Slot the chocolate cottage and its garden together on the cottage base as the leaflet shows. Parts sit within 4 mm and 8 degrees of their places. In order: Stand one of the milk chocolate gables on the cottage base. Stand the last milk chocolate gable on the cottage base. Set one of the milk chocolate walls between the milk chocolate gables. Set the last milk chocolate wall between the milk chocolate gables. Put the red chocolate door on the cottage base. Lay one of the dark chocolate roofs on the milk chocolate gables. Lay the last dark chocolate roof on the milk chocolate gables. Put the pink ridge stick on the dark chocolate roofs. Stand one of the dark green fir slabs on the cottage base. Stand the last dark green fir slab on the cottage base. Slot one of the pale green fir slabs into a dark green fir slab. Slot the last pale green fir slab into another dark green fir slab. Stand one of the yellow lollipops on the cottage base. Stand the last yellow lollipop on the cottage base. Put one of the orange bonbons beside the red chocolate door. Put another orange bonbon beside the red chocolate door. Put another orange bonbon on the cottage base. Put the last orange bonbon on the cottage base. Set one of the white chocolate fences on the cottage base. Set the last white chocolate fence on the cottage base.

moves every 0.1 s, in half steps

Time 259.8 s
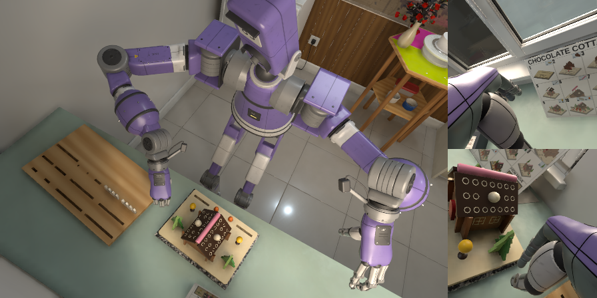C555 R485740358506600501508500400004t515533625i516561626m506543574r490540566e439674443 L598667296500600500497500600096t515512623i521394624m504394625r487393622e647669346

R446514501499536492500
R445514499499536492500
R446514501499536492500
R445514499499538492500
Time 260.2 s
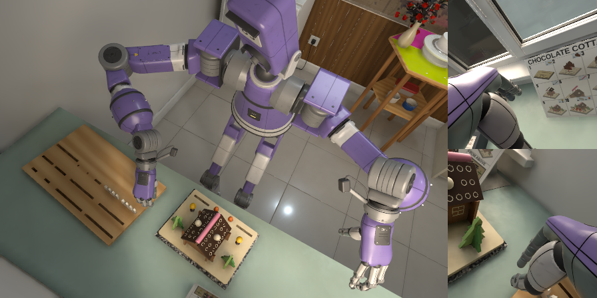C555 R474743358512599497480500402004t515533625i516561626m506543574r490540566e438676448 L598667296500600500497500600096t515512623i521394624m504394625r487393622e647669346

R446514501497536493500
R446514501497536493500e500504515
R446514501497536493500e500502511
R451514501495534493500
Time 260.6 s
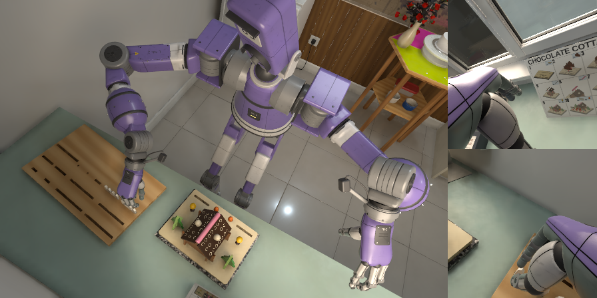C555 R462746358517598492455500411004t515533625i516561626m506543574r490540566e438677451 L598667296500600500497500600096t515512623i521394624m504394625r487393622e647669346

R455514501495532493500
R463510500496526495500
R477506501497516499500
R486504502498510501500
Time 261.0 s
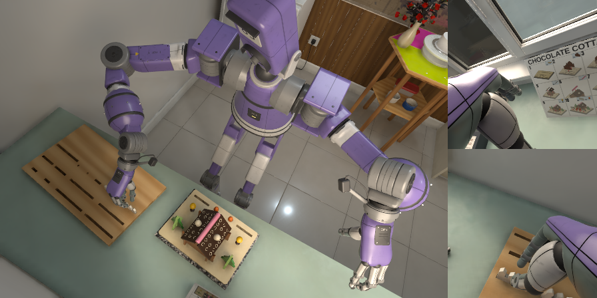C555 R454748357519597485438500421004t515533625i516561626m506543574r490540566e439679453 L598667296500600500497500600096t515512623i521394624m504394625r487393622e647669346

R494502500500504500500
hold
hold
hold
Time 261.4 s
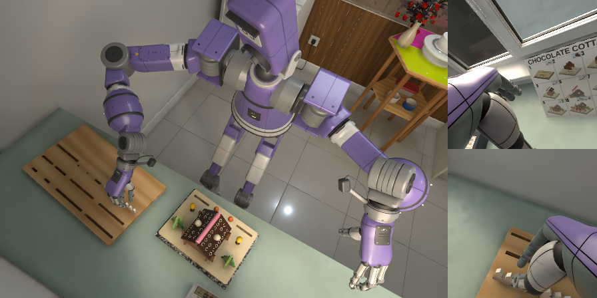C555 R453749357519597485437500422004t515533625i516561626m506543574r490540566e439679453 L598667296500600500497500600096t515512623i521394624m504394625r487393622e647669346

R502508499
R500516500
R501524502
R501526502
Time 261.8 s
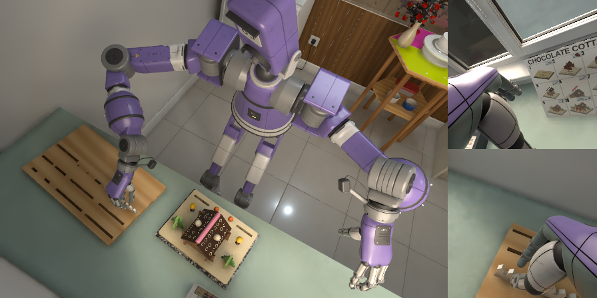C555 R454752358519597485437500422004t515533625i516561626m506543574r490540566e439681453 L598667296500600500497500600096t515512623i521394624m504394625r487393622e647669346

R500524500500502500500
R500516500
R502508499
hold
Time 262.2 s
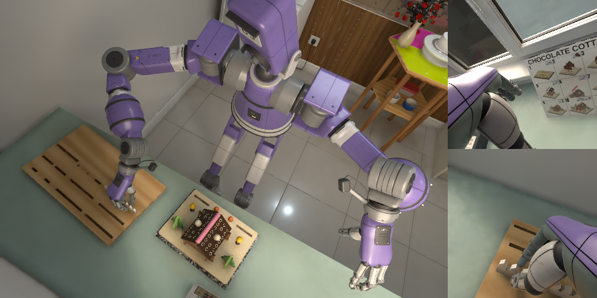C555 R454755357519597485436500423004t515533625i516561626m506543574r490540566e439682452 L598667296500600500497500600096t515512623i521394624m504394625r487393622e647669346

hold
Rt500504500i500496500
Rt500506500i500494500
Rt500506500i501493500
Rt500506499i501493499
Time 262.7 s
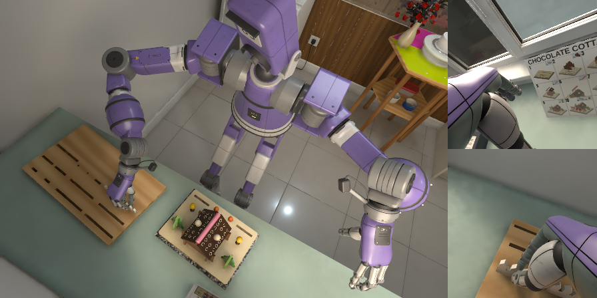C555 R454755358519597485436500423000t515537625i516557626m506543574r490540566e439683452 L598667296500600500497500600096t515512623i521394624m504394625r487393622e647669346

Rt500503498i501495498
Rt501508497i501492497m500500498r500500498
Rt501512496i502488496m500500497r500500497
Rt501513496i502488496m500500497r500500497
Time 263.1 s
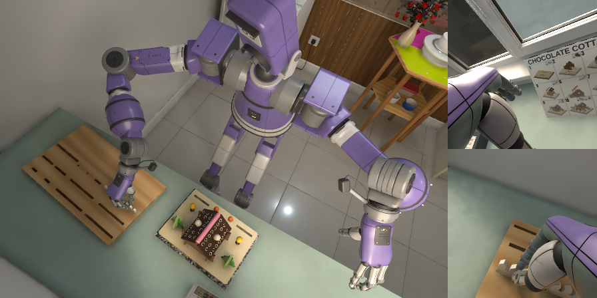C555 R454755358519597485436500423000t515538624i516555626m506544573r490541564e439683452 L598667296500600500497500600096t515512623i521394624m504394625r487393622e647669346

Rt501510497i502490496m500500497r500500497
R500492500t501505498i501494497m500500497r500500497
R500482500m500500497r500500497
R500476500m500500497r500501497
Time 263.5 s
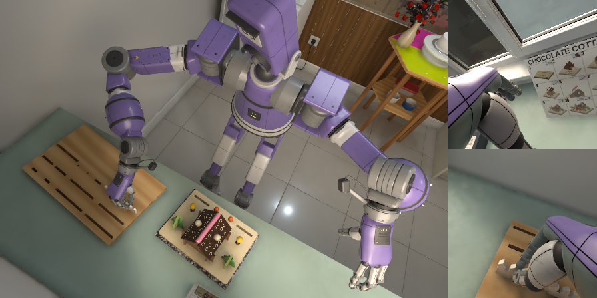C555 R454754358519597485436500423000t515538624i517555625m506544569r490541561e439682452 L598667296500600500497500600096t515512623i521394624m504394625r487393622e647669346

R500480500m500500497
R500488500
hold
hold
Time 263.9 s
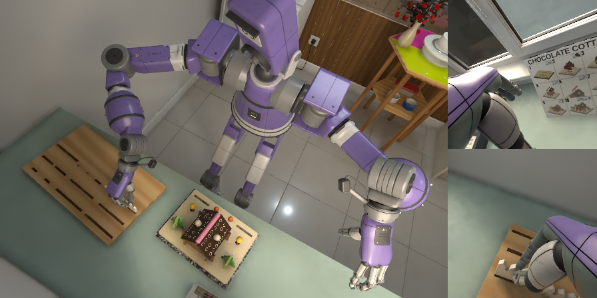C555 R454751358519597485436500423000t515538624i517555625m506544566r490542559e439681453 L598667296500600500497500600096t515512623i521394624m504394625r487393622e647669346

hold
R502486499
R508470499e496482502
R526452496
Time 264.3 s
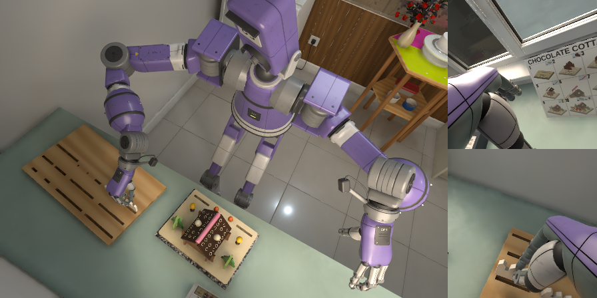C555 R455746357518597485436500423000t515538624i517555625m506544566r490542559e439679453 L598667296500600500497500600096t515512623i521394624m504394625r487393622e647669346

R546444492
R568442487t501507498
R582446484t501509498i500493498m500501499r500501499
R593452484t501506499i500495499e504492442
